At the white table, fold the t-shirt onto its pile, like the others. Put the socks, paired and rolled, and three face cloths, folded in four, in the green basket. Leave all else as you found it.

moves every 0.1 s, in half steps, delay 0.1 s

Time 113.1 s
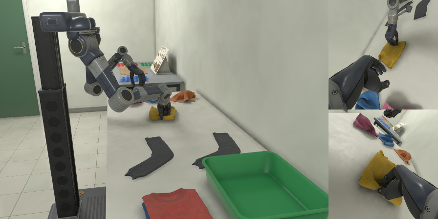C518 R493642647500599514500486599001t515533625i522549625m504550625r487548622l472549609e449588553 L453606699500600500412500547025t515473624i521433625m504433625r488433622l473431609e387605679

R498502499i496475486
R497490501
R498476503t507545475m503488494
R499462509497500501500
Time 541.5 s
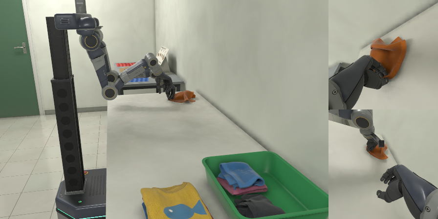C518 R495611682499600500565500576029t515525625i521569625m504569625r487570622l472572609e418602647 L509643750504600502413504451003t515465625i521446626m504446626r487445622l473445610e405600740

L496508500t500492499i500506499m500501499r500505500
Lt500491498i500504499m500504499r500505500
Lt501481494i499508497m501507497
Lt502472488i498513494m501510496
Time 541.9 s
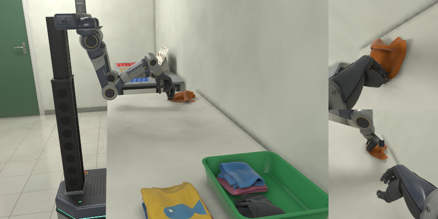C518 R494611682499600500565500576029t515525625i521569625m504569625r487570622l472572609e418602647 L509642750504600502413504451000t515464626i522449626m504447626r487452622l472450610e406600740

Lt503468486i498515493m501511495
hold
L496506500
hold
L496508500t502468486
hold
hold
L496506500
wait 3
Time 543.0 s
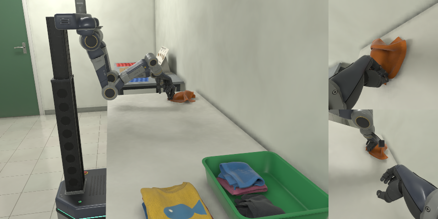C518 R495611682499600500565500576029t515525625i521569625m504569625r487570622l472572609e418602647 L509642750503600502413504451000t516463626i522450625m504449626r487453622l472451610e406600740

L496508500
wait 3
L491490499500498500500
L482480498
L478472498
L479470499501500498500
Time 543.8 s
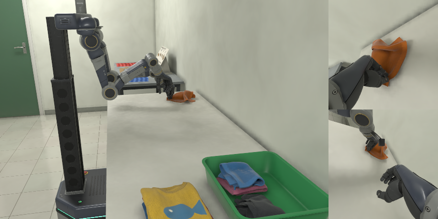C518 R495611682499600500565500576029t515525625i521569625m504569625r487570622l472572609e418602647 L507640750503600502414504450000t516463626i522450625m504450626r487453622l472451610e404601740

L488480500
hold
hold
hold
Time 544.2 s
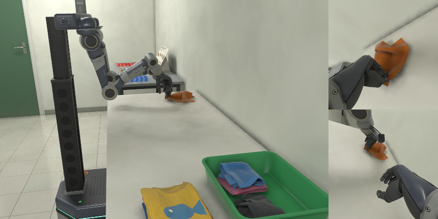C518 R494611682499600500565500576029t515525625i521569625m504569625r487570622l472572609e418602647 L505637750504600503414505450000t516463626i522450625m504450626r487453622l472451610e402601740

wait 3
L497498501
hold
hold
L483498501
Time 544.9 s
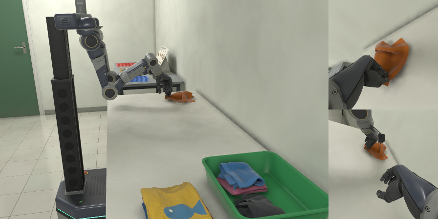C518 R495611682499600500565500576029t515525625i521569625m504569625r487570622l472572609e418602647 L505637750504600502414505450000t516463626i522450625m504450626r487453622l472451610e402601740

L465498499501502498500
L455498500
L451496499499502497500
L443496500501502498500
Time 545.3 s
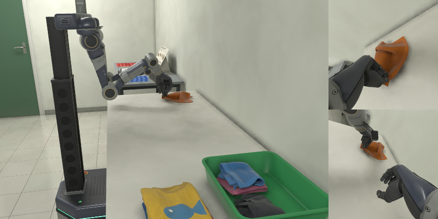C518 R495611682499600500565500576029t515525625i521569625m504569625r487570622l472572609e418602647 L498636750505600503413506451000t516463626i522450625m504450626r487453622l472451610e396603741

L439498499502502497500
L436498500502504497500
L433498500501504498500
L431498501501504498500
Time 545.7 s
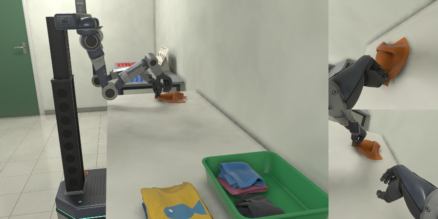C518 R495611682499600500565500576029t515525625i521569625m504569625r487570622l472572609e418602647 L486636750507600504412508453000t516463626i522450625m504450626r487453622l472451610e382605742

L431500501
L431500501502502497500
L433500500502504497500
L435502501501504498500
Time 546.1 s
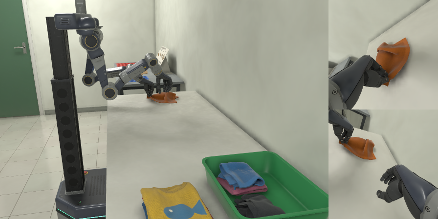C518 R495611682499600500565500576029t515525625i521569625m504569625r487570622l472572609e418602647 L469636750510599505411511455000t516463626i522450625m504450626r487453622l472451610e365603743

L438502501501502498500
L442502501501502498500
L448502500501502498500
L455502500501502498500
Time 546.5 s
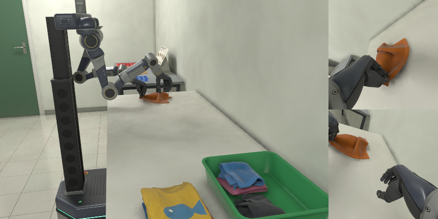C518 R495611682499600500565500576029t515525625i521569625m504569625r487570622l472572609e418602647 L457636751511599505411513457000t516463626i522450625m504450626r487453622l472451610e350599744

L464502501
L478502500
hold
hold
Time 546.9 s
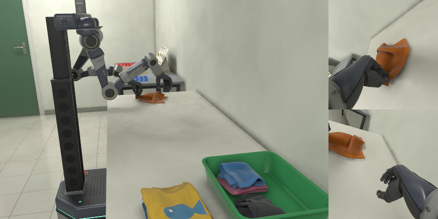C518 R495611682499600500565500576029t515525625i521569625m504569625r487570622l472572609e418602647 L450637751512599506410514458000t516463626i522450625m504450626r487453622l472451610e341594744

hold
hold
hold
R498502515500494500500
R497506534500486500500
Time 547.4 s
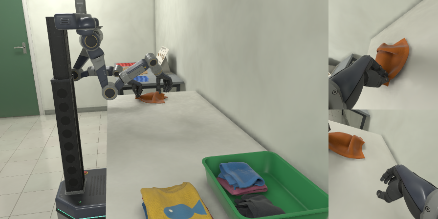C518 R495611682499600500565500576029t515525625i521569625m504569625r487570622l472572609e418602647 L450637751512599506410513458000t516463626i522450625m504450626r487453622l472451610e341594744

R498508544501482498500
R497510550501480498500
R497512557503476499500
R497514560503474499500
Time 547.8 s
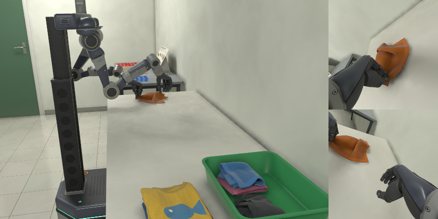C518 R494613691500600500554500584029t515525625i521569625m504569625r487570622l472572609e420601649 L450637751512599506410513458000t516463626i522450625m504450626r487453622l472451610e341594744

R495518563503472499500
R496522566501472498500
R496524566501472498500
R494526565503472499500
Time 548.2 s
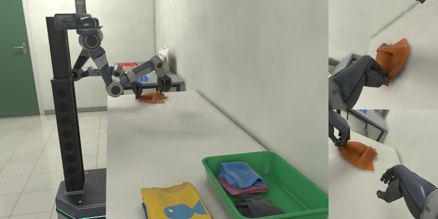C518 R494617706500600501536499593029t515525625i521569625m504569625r487570622l472572609e424599652 L450637751512599506410513458000t516463626i522450625m504450626r487453622l472451610e341594744

R495530563503472499500
R494532562503472499500
R494532558504472498500
R494532553504474498500
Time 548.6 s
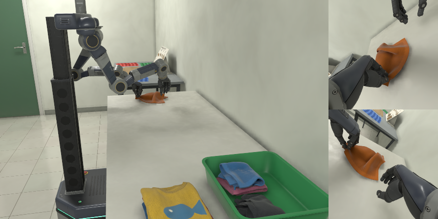C518 R493624720499600503514498599029t515525625i521569625m504569625r487570622l472572609e430595657 L450637751512599506410513458000t516463626i522450625m504450626r487453622l472451610e341594744

R496530547501476498500
R495528542501480498500
R494526536503482499500
R496522528503484499500
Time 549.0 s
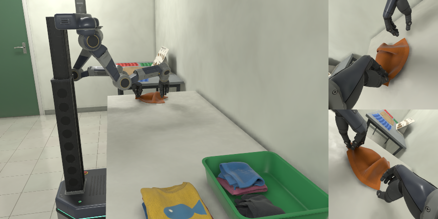C518 R493632732500600503495497600029t515525625i521569625m504569625r487570622l472572609e435591662 L450637751512599506410513458000t516463626i522450625m504450626r487453622l472451610e341594744

R498512515
hold
hold
R499498497500500500500
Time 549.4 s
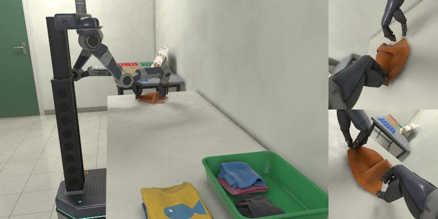C518 R492635736499600504488496599029t515525625i521569625m504569625r487570622l472572609e437589664 L450637751512599506410513458000t516463626i522450625m504450626r487453622l472451610e341594744

hold
R498498499
R498500499
R497512501
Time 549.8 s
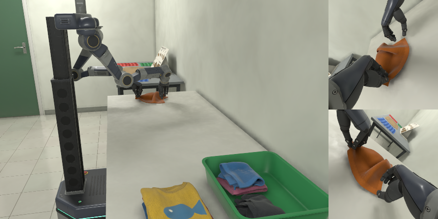C518 R492635736499600504488496599029t515525625i521569625m504569625r487570622l472572609e437588664 L450637751512599506410513458000t516463626i522450625m504450626r487453622l472451610e341594744

R498526503
R497532505498500499500
R497528505
R496516502
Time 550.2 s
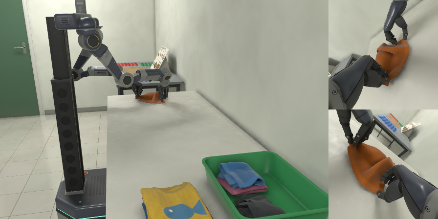C518 R492641737499600503488497599029t515525625i521569625m504569625r487570622l472572609e437588665 L450637751512599506410513458000t516463626i522450625m504450626r487453622l472451610e341594744

hold
hold
hold
R498500499
R498504499
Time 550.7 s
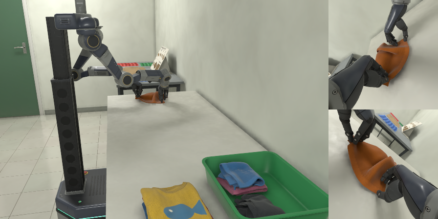C518 R492642737500600503488497599029t515525625i521569625m504569625r487570622l472572609e437588665 L450637751512599506410513458000t516463626i522450625m504450626r487453622l472451610e341594744

R498506499
R498506499t500500499
hold
hold
R499506497t500502500r500496500l500496500
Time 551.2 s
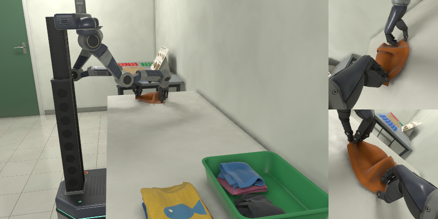C518 R492643737500600503488497599030t515524624i521569625m504569625r487570622l472572609e437588665 L450637751512599506410513458000t516463626i522450625m504450626r487453622l472451610e341594744

Rt500507500i500498500m500498500r500495500l500495500
Rt501512498i500494499m500497499
R497506498t501514497i500493499m500496499l500498500
Rt500508498r500497500l500497500
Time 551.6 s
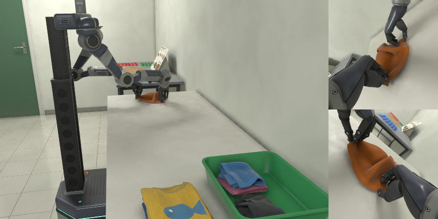C518 R492643737500600503488497599022t516530623i521567625m504567625r487565622l472567609e437588665 L450637751512599506410513458000t516463626i522450625m504450626r487453622l472451610e341594744

Rm500497500r500497500l500497500
R497504498t501509497i500494498m500496499r500497500l500497500
R498506496t501514495i500491498m500494499r500498500
Rt501513495i500491498m500495499r500498500l500498500
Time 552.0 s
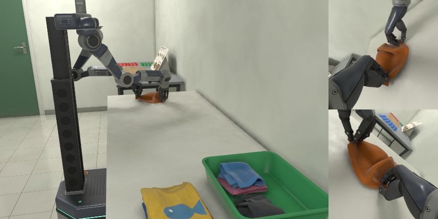C518 R492643737500600504488496599004t516542620i521560623m504562623r487562622l472563609e437588665 L450637751512599506410513458000t516463626i522450625m504450626r487453622l472451610e341594744

Rt501511496m500496500r500498500l500498500
R498506496t501512495i499491497m500496499r500497500l500497500
Rt501513495m500496499r500497500
Ri499490497m500495499l500498500
Rr500498500l500498500
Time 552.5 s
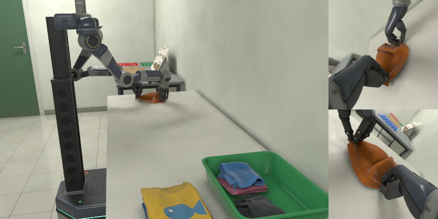C518 R492643737500600504488496599001t516543621i521559624m504559623r487558622l472560609e437588665 L450637751512599506410513458000t516463626i522450625m504450626r487453622l472451610e341594744

Rt502514494i500489497
Rm501495499
Rr500499500l500499500
R498508496i499489496r500499500l500499500
Rt501516493m500495498l500499500
Ri499488496r500499500l500499500
hold
R498506496
Rm500495498r500499500
Rl500499500
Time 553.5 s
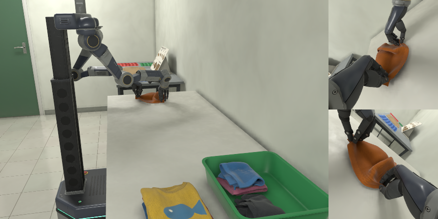C518 R492643737500600504488496599001t516542621i520559625m504558624r487555622l472557609e437588665 L450637751512599506410513458000t516463626i522450625m504450626r487453622l472451610e341594744

hold
R498508496
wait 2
R500494488500506500500 L506488499499502497500
R506482480503512499500 L511474498500504496500
R508470477506514499500m500495498 L513466494499506494500
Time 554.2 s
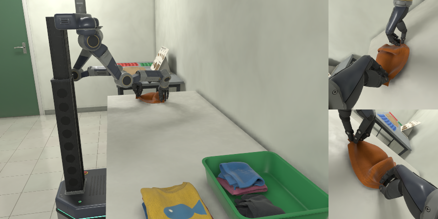C518 R492642736500600504491496600001t516542621i520559625m504557624r487554622l472556609e437589664 L451635751513599505410514459000t516463626i522450625m504450626r487453622l472451610e342594744

R508462477506516499500t502517493 L515464495499506494500
R507458474508518498500 L517462496499506494500
R509456470508518498500i500487495m501494498 L517460496499506494500
R509454470507520500500r500499500 L519456496500506493500
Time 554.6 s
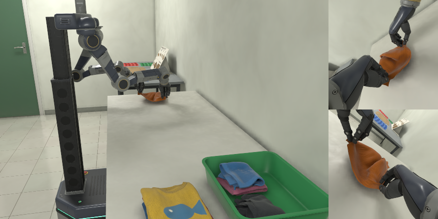C518 R495634731502599510504490599001t516543622i520560625m504558624r487554622l472556609e432593660 L455627750517598504409518463000t516463626i522450625m504450626r487453622l472451610e344596745

R508452469508522498500i500486495l500499500 L520454494500506493500
R507452467508522498500 L520452491499508494500
R506450464510524499500 L520452491499508494500t502468486
R504448464510524499500 L521452492500508493500
